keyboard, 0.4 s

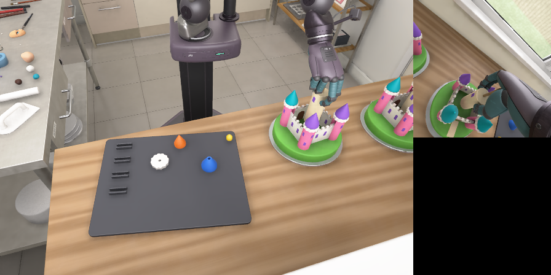R 303 501 581, 0 100 0, 24 0 -97, 34, tips 15 21 124, 24 69 126, 6 70 126, -10 42 56, -22 42 51. Camera 678, -1 76 65, 100 1 0

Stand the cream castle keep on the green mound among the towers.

> a2 s1 x14
